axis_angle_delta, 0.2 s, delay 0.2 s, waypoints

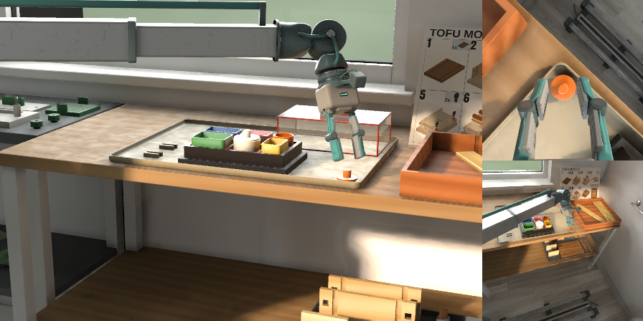R 434 -921 67, -31 -31 -90, -71 70 0, 36. Base. Camera -1052 -1285 467, 90 36 -27, 37 -93 0

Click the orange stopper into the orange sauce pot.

position: 0.0 0.0 -3.1; rotation: -0.37 0.14 0.92 0.2; gripper: 0.0
base: 0.0 0.0 0.0
